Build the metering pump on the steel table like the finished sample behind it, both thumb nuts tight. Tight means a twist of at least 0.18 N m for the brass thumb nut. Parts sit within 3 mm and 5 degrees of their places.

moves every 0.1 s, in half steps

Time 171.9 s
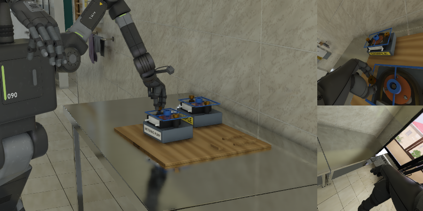C513 R431537549500600500576500435096t515488623i521606624m504606625r487607622l472604602e352533540 L501619757501600500463500407029t515475624i524431626m507431625r490460566l479461559e454505749

L500498500500392502500
L500498498500392500500e544536496
L500498498500392500500
L498498498498398500500e534536500
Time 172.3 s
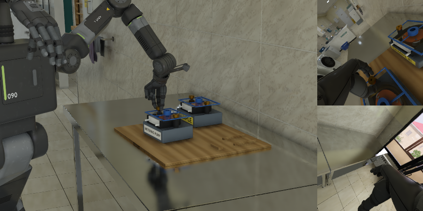C513 R431537549500600500576500435096t515488623i521606624m504606625r487607622l472604602e352533540 L501619757501600501537500407029t515475624i524431626m507431625r490460566l479461559e463513749

L498498496498434500500
hold
hold
hold
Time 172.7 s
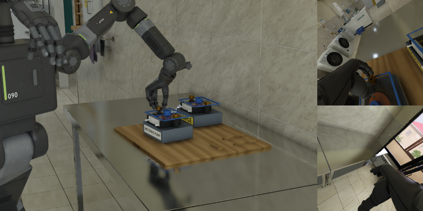C513 R431537549500600500576500435096t515488623i521606624m504606625r487607622l472604602e352533540 L501619757500600500569500428029t515475624i524431626m507431625r490460566l479461559e465516749

L498498500500500500500
L500498500
hold
L500498500500502500500t500495500i500506500m500505500
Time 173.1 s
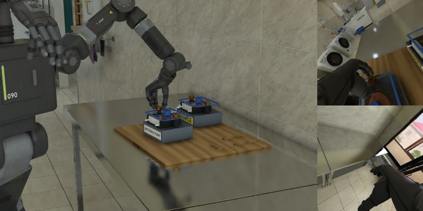C513 R431537549500600500576500435096t515488623i521606624m504606625r487607622l472604602e352533540 L501619757500600500569500428029t515475624i524431626m507431625r490460566l479461559e465516749

L498498500500506500500
L498498498500512500500m500505500
L498496498500520500500t501492498i499504499m500503499r500500499l500500499
L498498498500542500500t501485495i499507497m499506497r500500497l500500498
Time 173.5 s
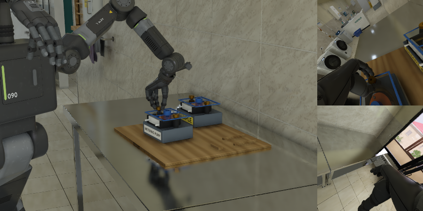C513 R431537549500600500576500435096t515488623i521606624m504606625r487607622l472604602e352533540 L501619757500600500564500423020t515471624i524435626m507435625r490460566l479461559e465515749

L498498498500574500500t501484495i499509497m499507497l501500497
L498496500500598500500m500507497r500500497
L498496500500608498500t500484495i498509498m500508497r500500497l501499497
L498496500500608498500
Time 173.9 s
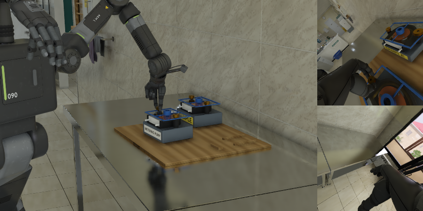C513 R431537548500600500576500435096t515488623i521606624m504606625r487607622l472604602e352533540 L501620757500600500508500400017t516469624i524437625m506437624r490460562l479461556e459508748

L498496500500608500500t500485495i499507498m500507498r500500497l500500498
L498496500502608500500t500486496i499506498m500505498r500499497l500500498
L498496500502608498500t500488496l500499498
L498496500500608498500t499490497i499504498m501504498r500499497l500499498
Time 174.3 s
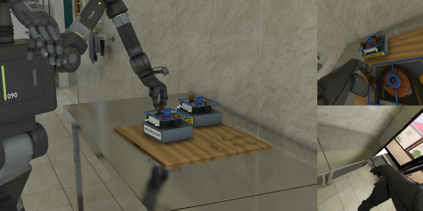C513 R431537549500600500576500435096t515488623i521606624m504606625r487607622l472604602e352533540 L501619757500600500438500422017t516469624i524437625m505437625r490460559l479460553e448503751

L498496502500608500500t499491498i499504499m501503499r500499498
L500496502500606500500l500499499
L500496500500608498500t499490497i499506498m500505498r500499499l500499499
L500496500500608498500i499506498r500499499
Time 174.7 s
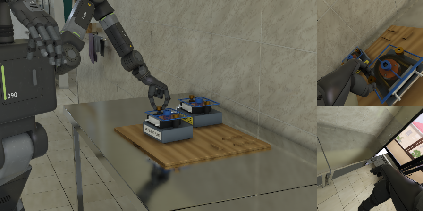C513 R431537549500600500576500435096t515488623i521606624m504606625r487607622l472604602e352533540 L500619757500600499401499485018t516469624i524437625m506436625r490459557l478459551e433507762

L500498502500608498500t499492498i499505499m500504499
L502498502502608500500i499504499r499499499
L502496500502610500500i499505499e488572546
L502498500500608500500t498493498
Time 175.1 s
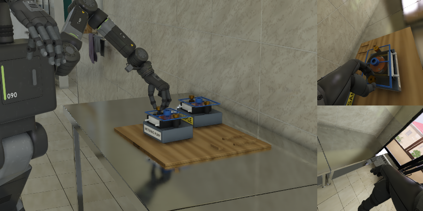C513 R431537549500600500576500435096t515488623i521606624m504606625r487607622l472604602e352533540 L500619757500600500418500557018t516469624i524436625m506436625r490458556l478459551e425520773

L502498500500606500500t498494499i499504499m500503499
L502498500500608500500t498496499
L504498498500608500500i499503499r500500501
L504498498500586502500t499498499m501503499l501500501
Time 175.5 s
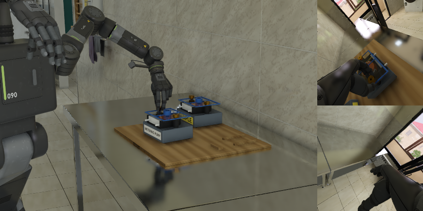C513 R431537549500600500576500435096t515488623i521606624m504606625r487607622l472604602e352533540 L500620758500600500479500598018t515469624i524436626m506435625r490458556l478459551e434532777

L502498498500544502500t499499499i499503499m501502499r500500502l501501502
Lt499498499r500501502
L500496498t499495499i499505499m500504499
Lt500490497i499507498m500506498
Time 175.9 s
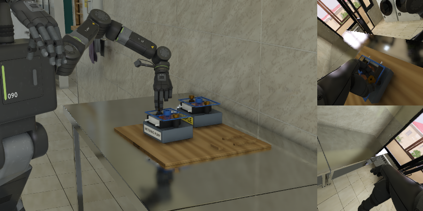C513 R431537549500600500576500435096t515488623i521606624m504606625r487607622l472604602e352533540 L501620758499600500499500600019t514469624i524436625m507435625r490458558l479460553e438534776

Lt501491497i499506498m500505498r500499499l500499499
L500498498500486500500t500498499i500502499m500502499l500500499
L500496498500466500500t500502500i500499500m500499500r499500500l500501500
L500496498500434500500t500502500i500498500m500498500r500501501l500500501e454476504
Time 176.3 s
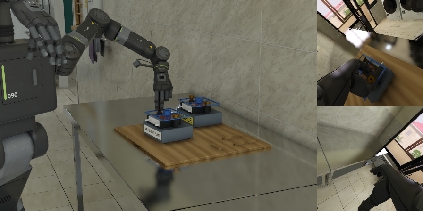C513 R431537549500600500576500435096t515488623i521606624m504606625r487607622l472604602e352533540 L501620758499600500490500599019t514469623i525435625m506435625r490458558l478460552e436533776

L500496498502408500500t500503500i499497500m500498500
L498496496500394500500t500503500i499498500m500497500
L498496496500392500500t500503500i500498500
L498498496500392498500i500498500r500500501l501501501
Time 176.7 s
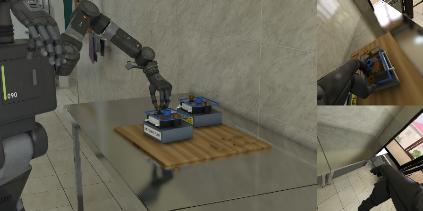C513 R431537549500600500576500435096t515488623i521606624m504606625r487607622l472604602e352533540 L500619758499600499436500577025t514472623i524432625m506432625r490459559l478459553e426523775

L500498496502392498500t501502501r500501503l500500502
L500498496500392500500t501502501r500502503l500500503
L502498496500392500500r500502503l500500503
L502498496502392500500r500501503
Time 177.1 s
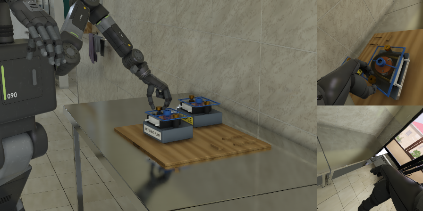C513 R431537549500600500576500435096t515488623i521606624m504606625r487607622l472604602e352533540 L500619757500600499400500503029t514475624i524431625m506431625r490461562l478460556e429510765

L502498496502392500500l500500502e582452430
L500498498502394500500
L500498498502392500500r500499502e588478428
L500498498502392500500l501501502
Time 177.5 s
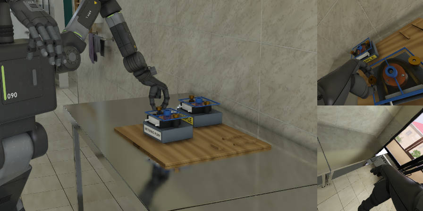C513 R431537549500600500576500435096t515488623i521606624m504606625r487607622l472604602e352533540 L500619757500600499425500434029t514475624i524431625m506431625r490461564l478460558e446502751

L502498498500392500500e560516474
L502498498500392500500l501501501
L498500498500392500500
L498500500500392500500
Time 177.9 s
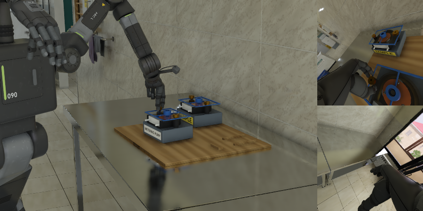C513 R431537549500600500576500435096t515488623i521606624m504606625r487607622l472604602e352533540 L501619757501600500491500400029t514475624i524431625m506431625r490460566l479461560e457506748

L498498498498394500500e540536498
L498498498498392502500
L498498498500400502500
L500498498500434502500
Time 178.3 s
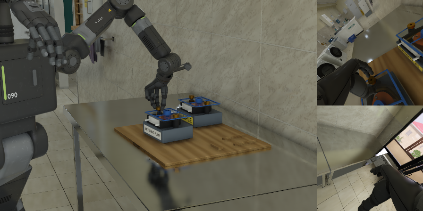C513 R431537549500600500576500435096t515488623i521606624m504606625r487607622l472604602e352533540 L501619757500600501560500420029t514475624i524431625m506431625r490460566l479461560e465514748

L498498498500472500500
hold
hold
hold
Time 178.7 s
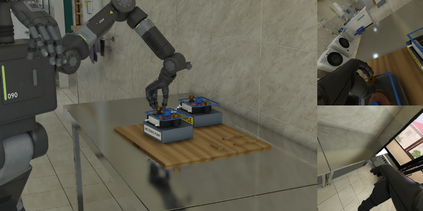C513 R431537549500600500576500435096t515488623i521606624m504606625r487607622l472604602e352533540 L501619757500600501569500428029t514475624i524431625m506431625r490460566l479461560e466516749

L500498500
Lt501497500i500502500m500503500
L500498500500504500500t501495500i500505500m500505500
L498498498500508500500t500495500m500505500
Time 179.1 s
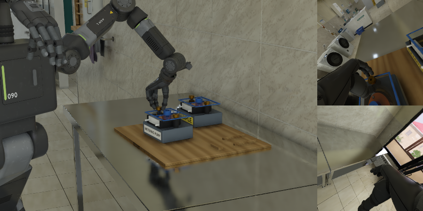C513 R431537549500600500576500435096t515488623i521606624m504606625r487607622l472604602e352533540 L501619757500600500569500428027t515474624i524432625m506432625r490460566l479461560e466516749

L498498498500516500500t500499500i499500500m500501500
L498496498500528500500t500493498i499502499m500503498r500500499l500500499e494484490
L498498498500558500500t501487496i499505498m499506497r500500497l500500497
L498498498500588500500t501489497i500504499m500505498l501500497
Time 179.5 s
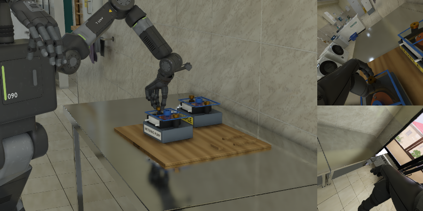C513 R431537549500600500576500435096t515488623i521606624m504606625r487607622l472604602e352534540 L501620757500600500557500418020t515470624i523435625m506435625r490460565l479461559e464513747

L496496500500604500500t500487496i500505499m500506498r500500497
L496496500500608498500t500484494i499506498m500508497r500500497l501499498
L496496500500608498500t500481494i499507498m500509497l500500498e450468514
L496496500500608500500t500480493i499507498r500500497l500500498e438480532
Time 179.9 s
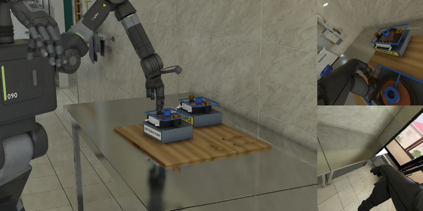C513 R431537548500600500576500435096t515488623i521606624m504606625r487607622l472604602e352533540 L501620757500600500480500402017t516468623i523437624m506436624r490460561l479460555e456505747

L498496502500608500500t500477492i499510497m499512496r500500497l500500498
L498496502500608498500t500479493l500499498
L498496502500608498500t500481493i499508498m500510496r500499498l500499498
L500496502502608498500t499483494i499507498m500508497l500499498
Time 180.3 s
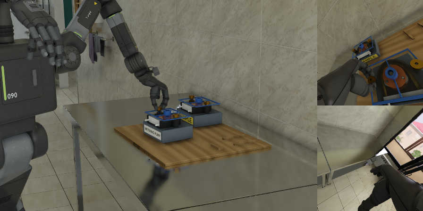C513 R431537549500600500576500435096t515488623i521606624m504606625r487607622l472604602e352533540 L501620757500600499418499443016t517468624i524437624m506436625r490460558l478460553e442504756

L500496502502608498500t499486496i499505499m500507498r500499499
L500496502500608498500t498489497i499504499m500506498r500499499l500499499
L502498504500608500500t498490497i499503499m500505498
L502498502500608500500t498492497m500504498r499499499
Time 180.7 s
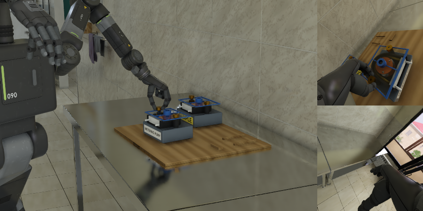C513 R431537549500600500576500435096t515488623i521606624m504606625r487607622l472604602e352533540 L500620757500600499401500514017t516469624i523437625m506436625r490459557l478458551e428512767

L502498502500606500500t497494498i500502500m500504499r499499499
L504498502500608500500e502570540
L504498502500608500500t498490497i499505499m500506498r500499500
L506498500500608500500t498489497m500507497
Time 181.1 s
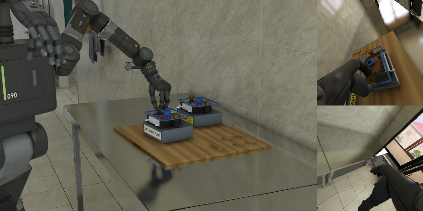C513 R431537549500600500576500435096t515488623i521606624m504606625r487607622l472604602e352534540 L500620757500600500430500572018t516469624i524436625m506435625r490458556l478458551e427525775

L506498500500608500500
L506498498500600500500t498491498m500507498r500499499
L506498498500564500500
L504496498500528500500
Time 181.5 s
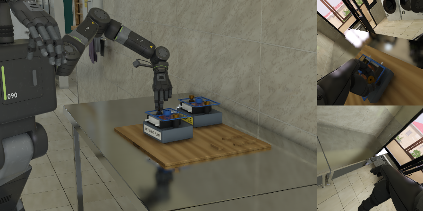C513 R431537549500600500576500435096t515488623i521606624m504606625r487607622l472604602e352533540 L500620758499600500494500600017t515469624i523437625m506435625r490457556l478458551e438533776

L504496498t498492498i500504499m500505499
Lt498494498i500503499m500504499
Lt498496499i500502500r500500501
L504498498500490500500t499498499i500501499m500502499
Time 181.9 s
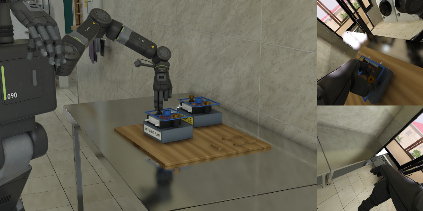C513 R431537549500600500576500435096t515488623i521606624m504606625r487607622l472604602e352533540 L500620758499600500500500600018t515469624i524436625m506435626r490457556l478458551e439534776

L504498498500476500500t500499500i499500500m500501500r500500499
L502498498502452500500t500501500i500499500m500499500r500500499e464484506
L502498496502420498500t500502500i500499500m500499500
L500498496500398498500t500502500i500498500m500498500
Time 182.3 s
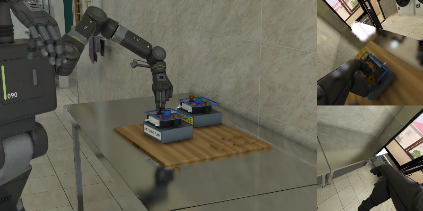C513 R431537549500600500576500435096t515488623i521606624m504606625r487607622l472604602e352533540 L501620758499600500470500595022t515471624i524434626m506434626r490457556l478458551e433530776

L498496498500392500500t500503500i499498500m500497500
L498496498500392500500t500503500i499497500m500497500
L498496496500392500500t500503500i500498500r500501501l500501501
L500498496500392498500r500503503
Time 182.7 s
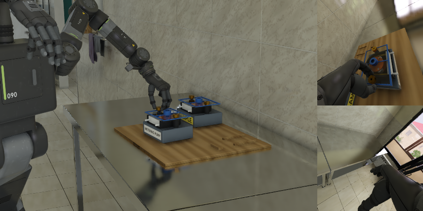C513 R431537549500600500576500435096t515488623i521606624m504606625r487607622l472604602e352533540 L500620757499600499412500548028t515474624i523432625m506430626r490457556l478459551e426518772

L502498496502392498500t500502500m500500499r500502506l501502505
L502498496502392500500t500501500r500501504l501501504
L500498498502390500500r500500503e572450436
L500498498502392500500r500500502l501501503
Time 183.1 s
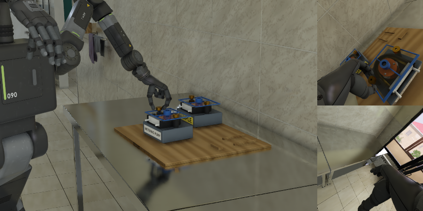C513 R431537549500600500576500435096t515488623i521606624m504606625r487607622l472604602e352533540 L500619757500600499401499484029t515475624i523431625m506431625r490460561l479460555e435506761

L502498498502392500500r500500502
L502498498500392500500r500500502
L500498498500392498500r500500502l500500502e562512474
L500498500500392500500r500500502
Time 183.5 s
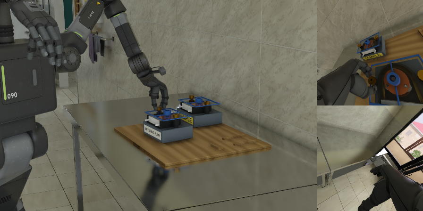C513 R431537549500600500576500435096t515488623i521606624m504606625r487607622l472604602e352533540 L501619757501600500446500416029t515475624i523431625m506431625r490460564l479461558e450504751

L498498500500390502500r500500502
L498500500500392502500
L500500496500392500500
L500498498500392500500e542540498
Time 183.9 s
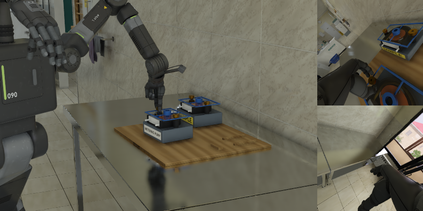C513 R431537549500600500576500435096t515488623i521606624m504606625r487607622l472604602e352533540 L501620757501600500519500402029t515475624i523431625m506431625r490460566l479461559e459511751

L500498498500392500500
L498498498498416502500
L498498498498454502500
hold
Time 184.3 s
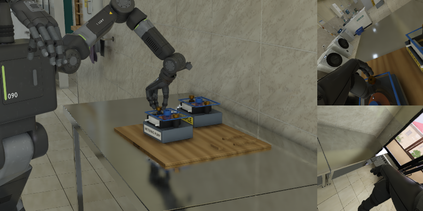C513 R431537549500600500576500435096t515488623i521606624m504606625r487607622l472604602e352533540 L501620757500600500570500428029t515475624i523431625m506431625r490460566l479461559e465518751

hold
hold
hold
hold
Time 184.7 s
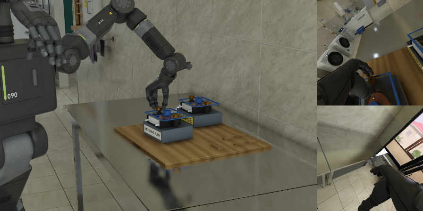C513 R431537549500600500576500435096t515488623i521606624m504606625r487607622l472604602e352533540 L501619757500600500570500429029t515475624i523431625m506431625r490460566l479461559e465518751

L500498498500502498500t500495500i500505500m500504500
L498498498500506498500
L498498498500512500500t500495500m500504500
L498498498500520500500t500497499i500502499
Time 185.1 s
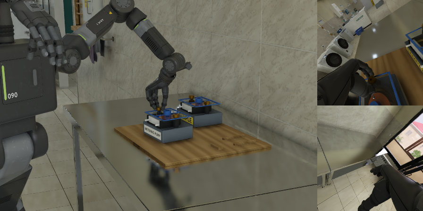C513 R431537549500600500576500435096t515488623i521606624m504606625r487607622l472604602e352533540 L501620757500600500567500426021t515471624i524435626m506434625r490460566l479461559e464517751

L498498498500542500500t501487496i499506498m500505498r500500498l500499498
L496498498500574500500t501483494i499509497m500508497r500500497l501500497
L496496498502598500500t501484495l501500497
L496496498502608500500r500500497l501500497
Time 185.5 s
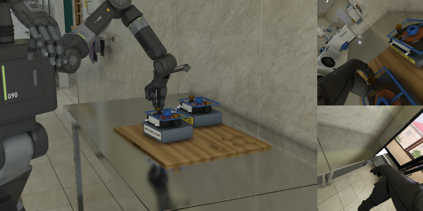C513 R431537549500600500576500435096t515488623i521606624m504606625r487607622l472604602e352533540 L501620757500600500537500407018t516469623i524437625m506436625r490460564l479461557e461512750

L496496500500608500500t501482495i499509498m499508497r500500497
L496496500500608500500t501481494m499509497l500500498
L496496500500608500500t501480493i498510497r500500497l500500498
L496496500500608500500t500483494i498508497m500507497l500500498
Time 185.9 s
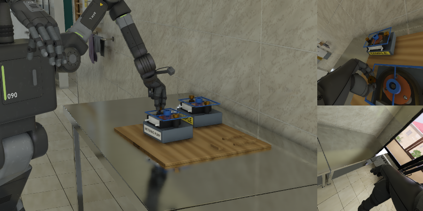C513 R431537549500600500576500435096t515488623i521606624m504606625r487607622l472604602e352533540 L501620757500600500454500411017t516469624i524437625m506436625r490460560l479461554e451505751

L498496502500610500500t500487496i499507498m500506498r500499497l500499498e430492536
L498496502500608498500t500489497i499506498m500505498
L498496502500608498500t499490497m500504498l500499499
L498496502500608498500t499491498i499505499r499499499l500499499
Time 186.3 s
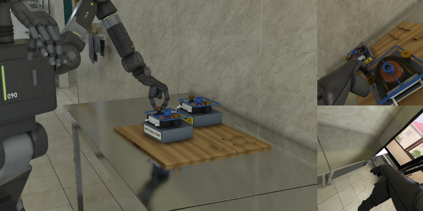C513 R431537549500600500576500435096t515488623i521606624m504606625r487607622l472604602e352533540 L501620757500600499406500467018t516469624i524437625m506436625r491459557l479460552e436506760

L500496502500608500500t499491498
L500498502500608500500m500504499l500499499
L502498502500608500500t499492498i499505499r500499499
L502498502500610498500t499493498i500504499m500503499e486572546
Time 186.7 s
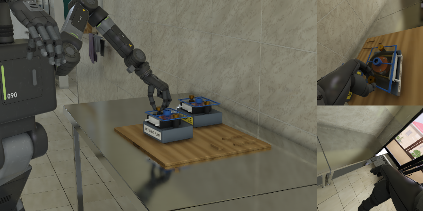C513 R431537549500600500576500435096t515488623i521606624m504606625r487607622l472604602e352533540 L500620757499600499409500541018t515469624i524437626m506435625r490458557l478459551e426516770

L502498500500608500500t499495498i500503499
L504498500500608500500t499496499m500502499r500500501l500500501e534568528
L504498498500608500500t499497499r500500502l501501502
L504498498500608500500t500493499i499504499m500504499
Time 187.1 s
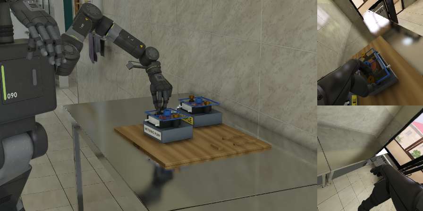C513 R431537549500600500576500435096t515488623i521606624m504606625r487607622l472604602e352533540 L500620757500600500462500592019t515470624i524437625m506435625r490458557l478459552e431529776

L504496498500584500500t500491497i499505498m500505498r500499500
L504496498500546500500t500490497i499506498r500499499l500499499
Lt499491497r500499498
L502496496t499490497m500505498
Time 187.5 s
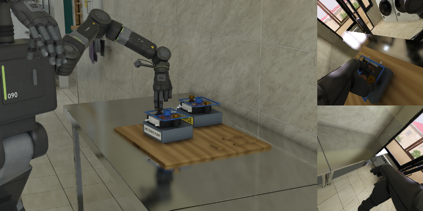C513 R431537549500600500576500435096t515488623i521606624m504606625r487607622l472604602e352533540 L500620758500600500500500600018t515469624i524437625m506435625r490457557l478458552e438534776

Lt499488497i499507498m500506498
L502496496500496500500t500491498i499506499m500505499
L502496496500484500500t500497499i500502499m500502499
L502498496500466500500t500501500i500499500m500499500
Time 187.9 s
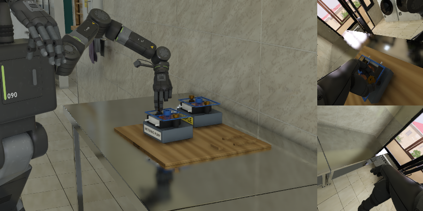C513 R431537549500600500576500435096t515488623i521606624m504606625r487607622l472604602e352533540 L501620758500600500498500600018t515469624i524437625m506435625r490457556l478458551e438533776

L500498498500436500500t500501500i500498500m500498500e456478504
L500498498500410500500t500501500i500497500m500497500
L498496498500396500500t500502500i500497500m500497500
L496496496500392500500t500503500i500497500
